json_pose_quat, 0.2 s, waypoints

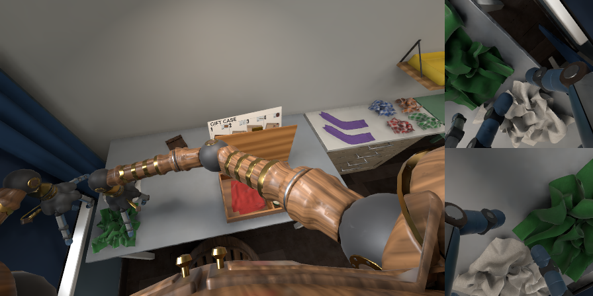R 435 358 73, 0 0 -100, 1 100 0, 55, tips 0 -37 179, 137 0 165, 0 37 179, -146 0 157. L 447 570 129, 0 0 -100, 1 100 0, 31, tips 0 26 179, 146 0 158, 0 -25 179, -145 0 158. Base. Camera 106 -11 936, 55 -11 -83, -19 -98 0
{"right": {"position": [0.435, 0.358, 0.073], "rotation": [0.000, -0.006, -1.000, -0.002], "gripper": 0.055, "thumb": [0.000, -0.037, 0.179], "index": [0.137, 0.000, 0.165], "middle": [0.000, 0.037, 0.179], "ring": [-0.146, 0.000, 0.157]}, "left": {"position": [0.447, 0.570, 0.129], "rotation": [0.001, 0.004, 1.000, 0.002], "gripper": 0.031, "thumb": [0.000, 0.026, 0.179], "index": [0.146, 0.000, 0.158], "middle": [0.000, -0.025, 0.179], "ring": [-0.145, 0.000, 0.158]}, "base": [0.000, 0.000, 0.000]}

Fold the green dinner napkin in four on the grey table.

{"right": {"position": [0.434, 0.361, 0.076], "thumb": [0.000, -0.038, 0.179], "index": [0.142, 0.000, 0.160]}, "left": {"position": [0.447, 0.570, 0.128], "gripper": 0.032, "index": [0.146, 0.000, 0.157], "middle": [0.000, -0.026, 0.179], "ring": [-0.146, 0.000, 0.157]}}
